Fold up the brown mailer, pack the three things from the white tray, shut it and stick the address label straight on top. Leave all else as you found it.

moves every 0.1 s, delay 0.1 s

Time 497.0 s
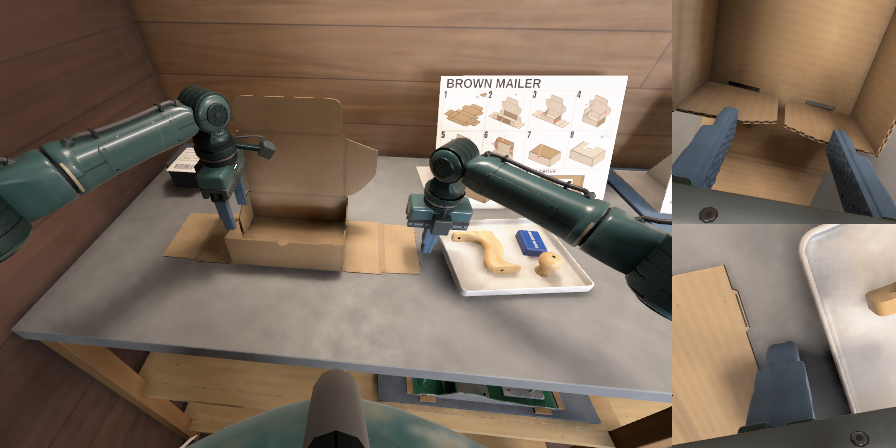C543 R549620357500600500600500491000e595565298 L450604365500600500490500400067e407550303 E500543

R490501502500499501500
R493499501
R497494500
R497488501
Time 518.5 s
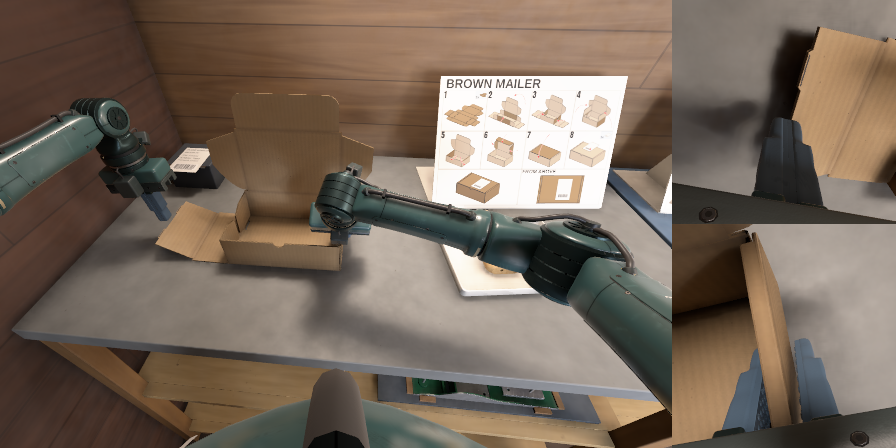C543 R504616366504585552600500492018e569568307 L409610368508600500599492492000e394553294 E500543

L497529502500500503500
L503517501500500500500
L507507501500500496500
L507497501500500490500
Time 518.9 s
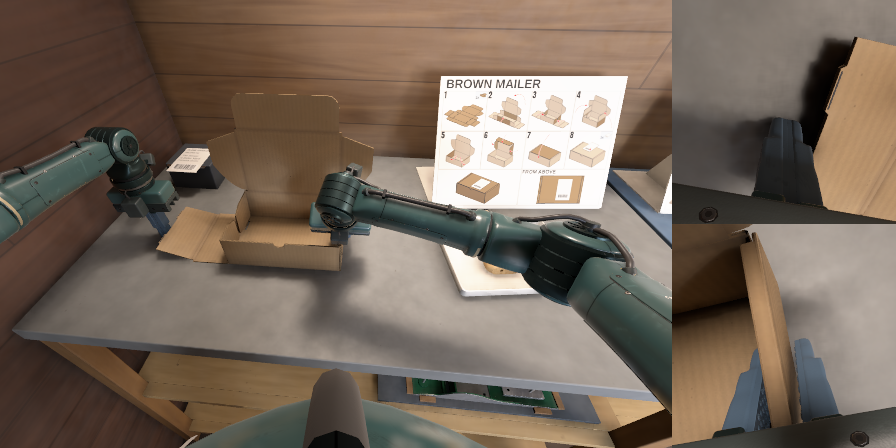C543 R504617366504585552600500492018e569568306 L407621368505600499600495491000e396557295 E500543

L507492500499500486500
L508486500498500483500
L512480500499501483500
L518475501501500484500
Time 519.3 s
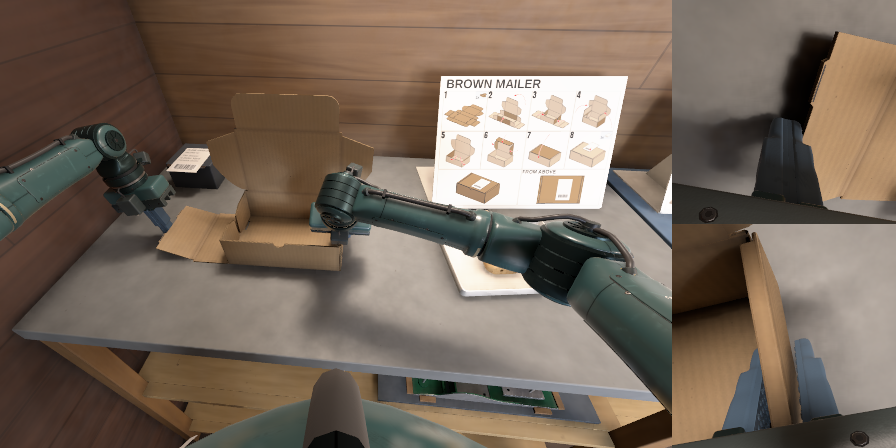C543 R504617366504585552600500492018e569568307 L410617368522597498597478492000e395557294 E500543

L522472502502499485512
L522473503505498489500
L521474504507496493526
L521477504509495498500
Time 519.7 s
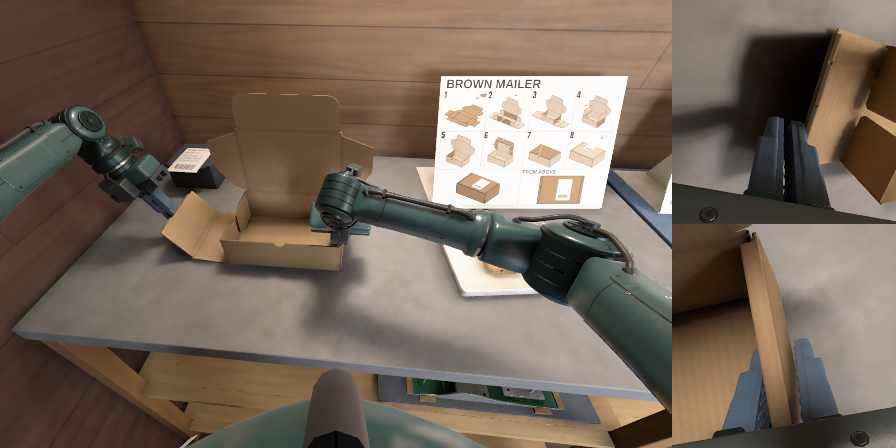C543 R504617366504585552600500492018e569568307 L417606368541591502591459492008e393556292 E500543

L521479505511495502523
L520483506511495506500e488494489
L520488506511495507520e491494492
L520493504512495507500
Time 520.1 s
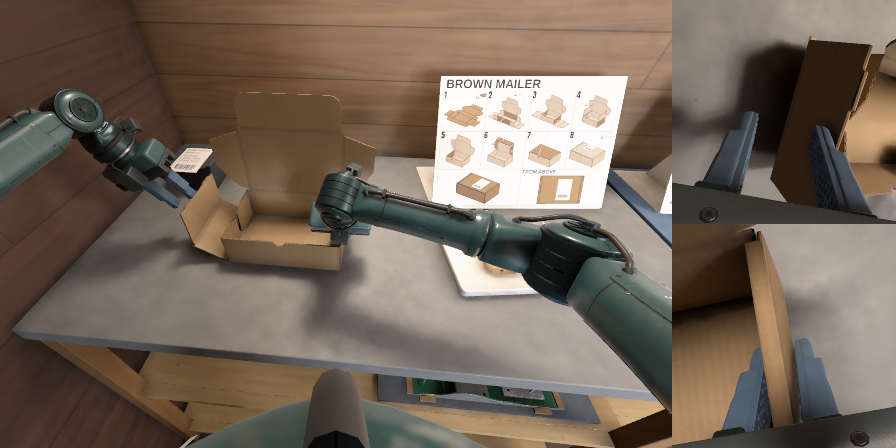C543 R504616366504585552600500492018e569568307 L426597369539590518592461492040e387555287 E500543

L519498501512496507519
L518502500512496505500
L519505500511497503519
L518509500510497500500
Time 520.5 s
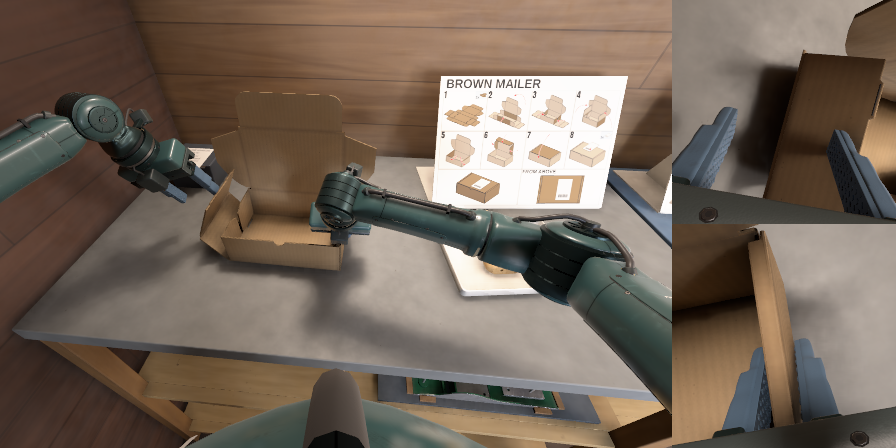C543 R504616366504585552600500492018e569568307 L434594370530588536595471492068e384555283 E500543

L518512500509497498515
L516515500506498495500
L514517501504499494493
L510514503502500493500
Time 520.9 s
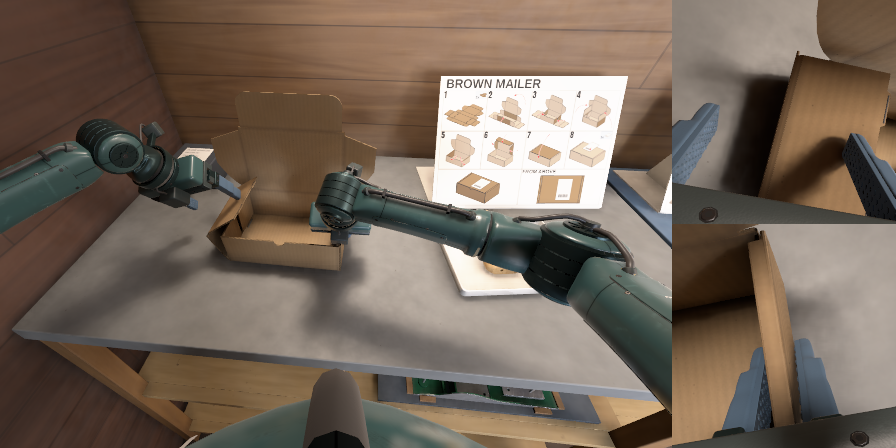C543 R504616366504586552600500492018e569568307 L442598369531582549595469492092e382558280 E500543

L509509505500500493480
L510505504
L511502503500500499483
L512501501500500501500
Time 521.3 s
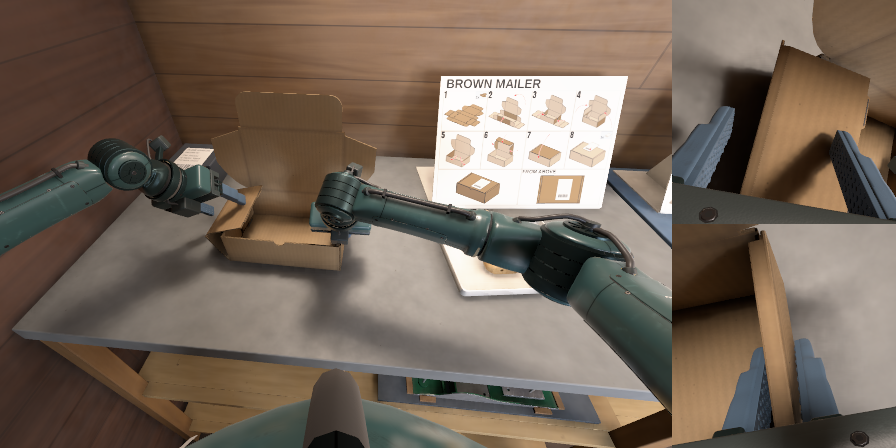C543 R504616366504586552600500492018e569568307 L446602369538578550592461492071e383561280 E500543

L511501501500500502487
L510503501500500502500
L508504501500500502500
L505504501
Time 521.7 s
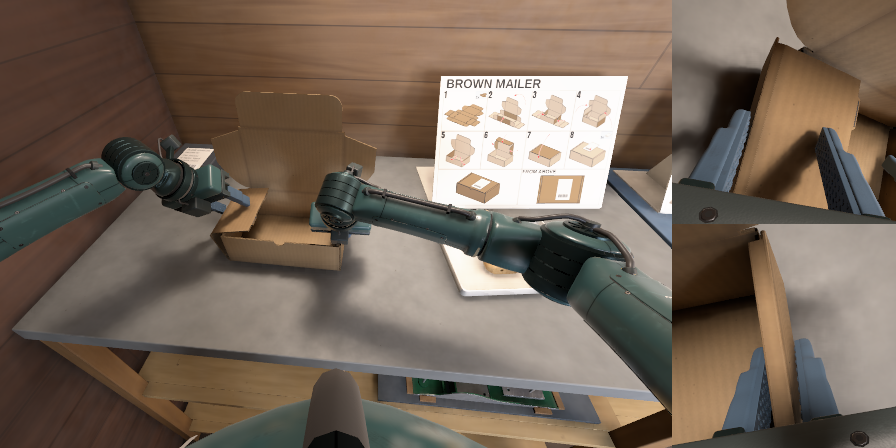C543 R504616366504586552600500492018e569568307 L450602369536578551592462492050e384561282 E500543

hold
hold
L502506506500502510500
L503510509501503519497e515494519
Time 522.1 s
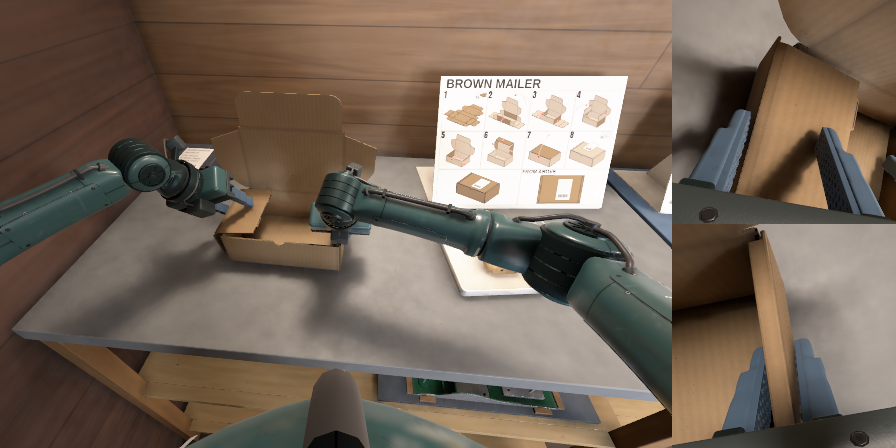C543 R504616366504586552600500492018e569568307 L451602369536579551593463492050e385562283 E500543

L502513508502503521500
L499515505501501518488
L496520503501500515500
L494524503500499513493
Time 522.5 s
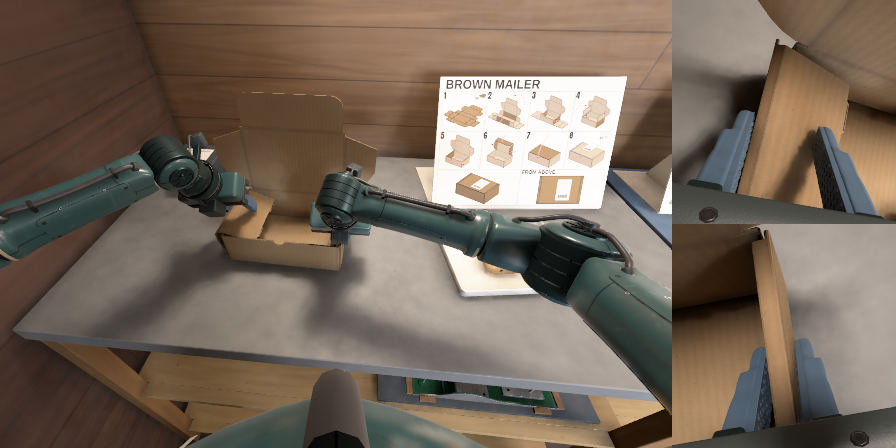C543 R504617367504585552600500492018e569569307 L452605371517584552598488487040e390560289 E500543

L493524504500499508500
L494518506500499503500
L497516504
L498515503
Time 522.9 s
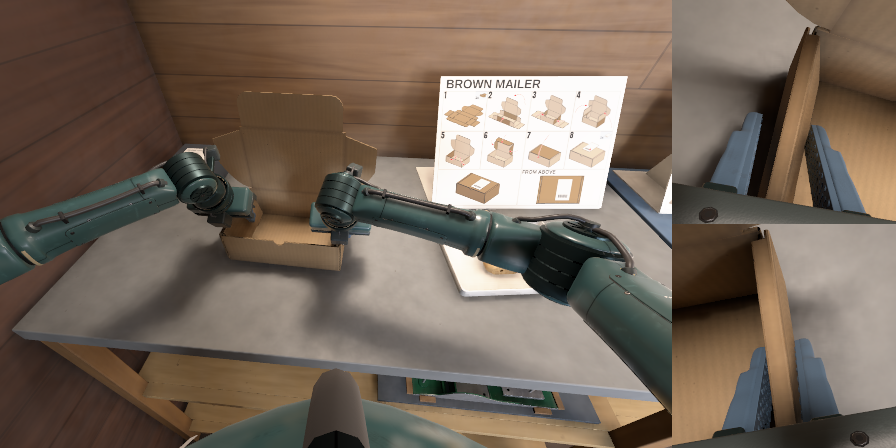C543 R504617366504586552600500492018e569568307 L451613372507585553599499488033e393563291 E500543

L498512502
L497510501500500501497
L496508501
hold
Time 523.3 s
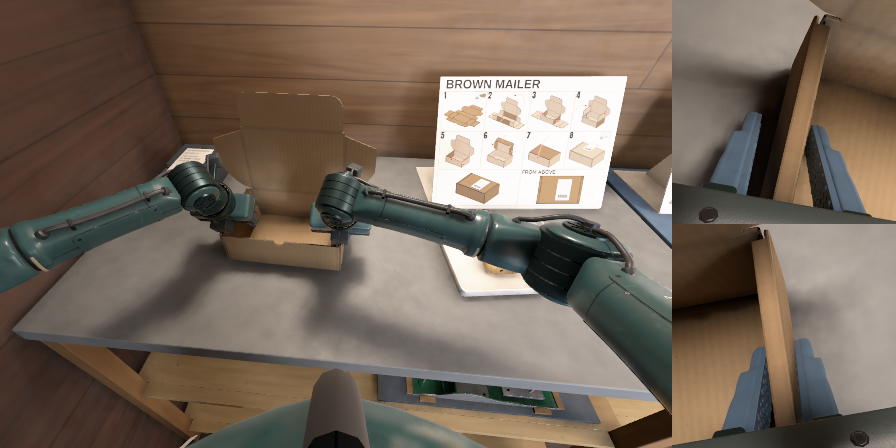C543 R504617367504586552600500492018e569569307 L451616373508584553599499487034e393564290 E500543

L496506501
hold
hold
hold
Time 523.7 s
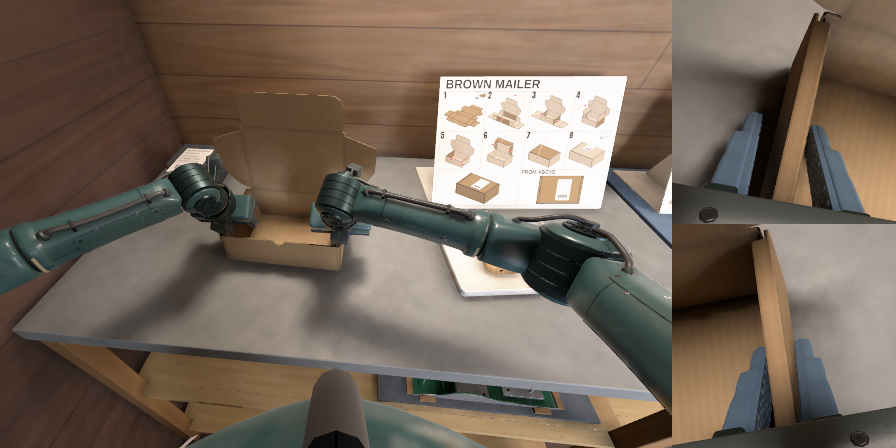C543 R504617367504586552600500492018e569568307 L451617373508584553599499487032e393564290 E500543

hold
L492506502499499501491
L490506502499499501469
L487507502
L487508503
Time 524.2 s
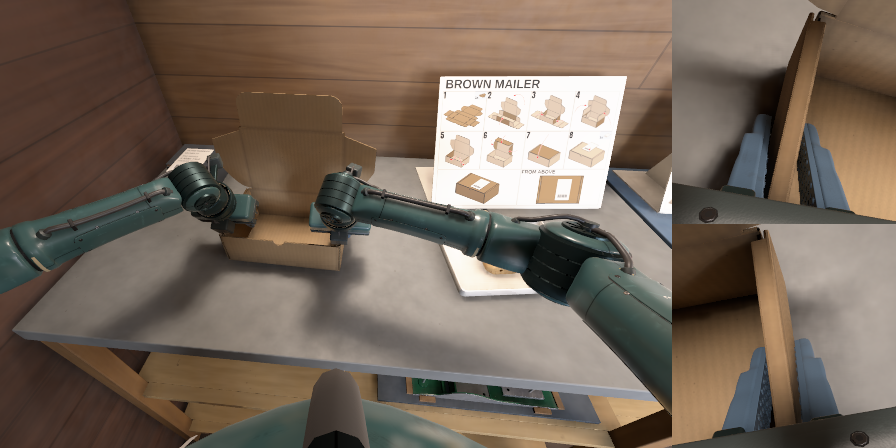C543 R504617367504586552600500492018e569569307 L451617373509585553599498487016e393564290 E500543

L490510503
L490511503
L490513503
L490515503
hold
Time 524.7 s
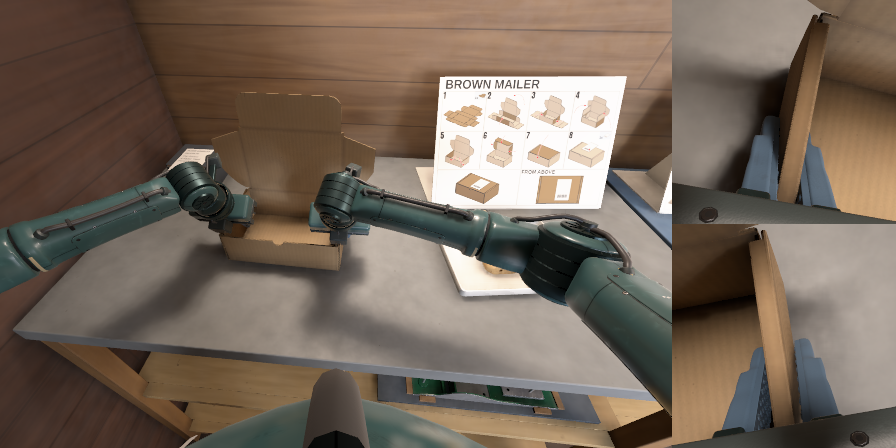C543 R504617367504585552600500491018e568569307 L450617373508585553599499485009e393564290 E500543

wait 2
L490515503500497500510
L490515503500497500509
L491515503
hold
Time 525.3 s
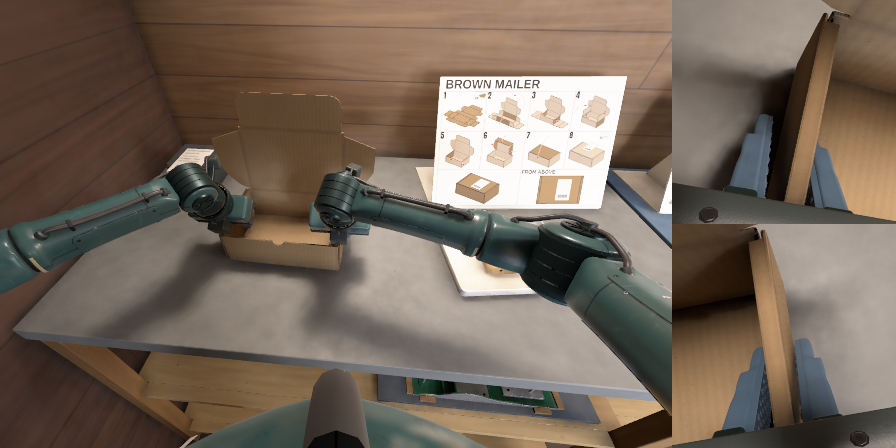C543 R504617367505586552600500491018e569568307 L449617373507585552599499487018e393564290 E500543

hold
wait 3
R501506501502499500482 L497507502500500501482
R500503501 L499503501
R503502500 L502502500
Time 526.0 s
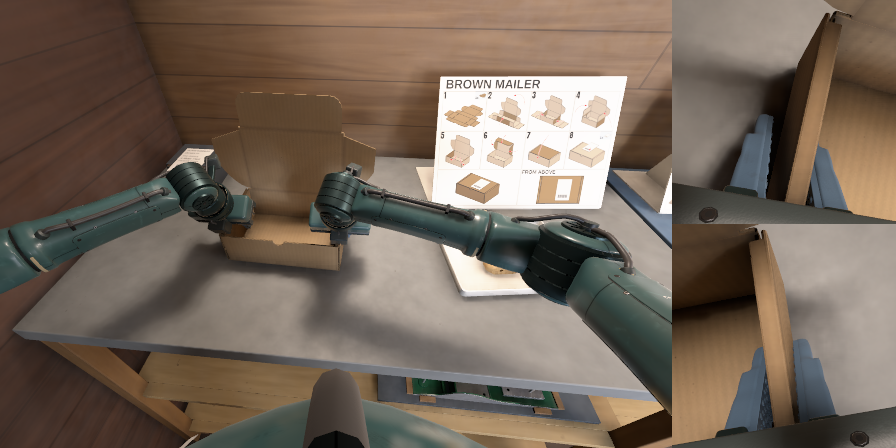C543 R504617367505586551600500491012e569568307 L450617372507585551599500487014e393564290 E500543

R506502498 L504502499502498500500
R516502495502498501500e522499496 L514502495502497500500
R527502491502497501500 L525502490
R537503488501496501500 L535503487501496500500e515505510
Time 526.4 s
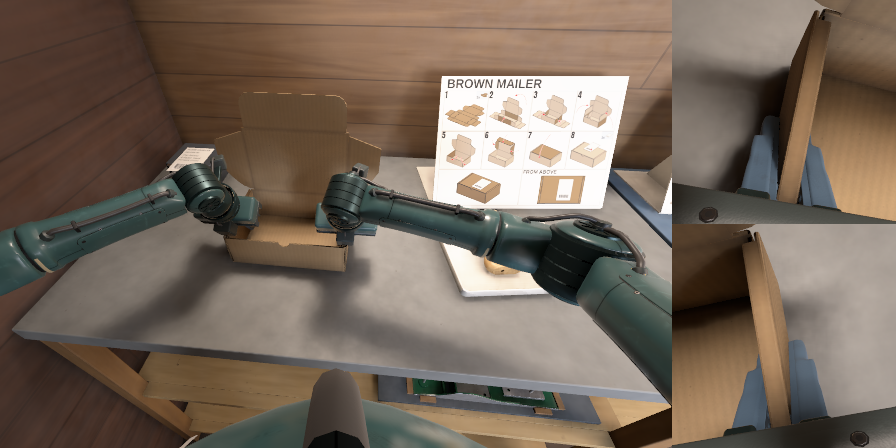C543 R509616365505585552600499491009e572568306 L454617370507585552599500487009e394565290 E500543

R542503486501495501500 L540503484501496500500e519506512
R544503485 L542503483501495500500e523508513
R542503484502495501500 L541503483
R535503487 L533503486501496500500
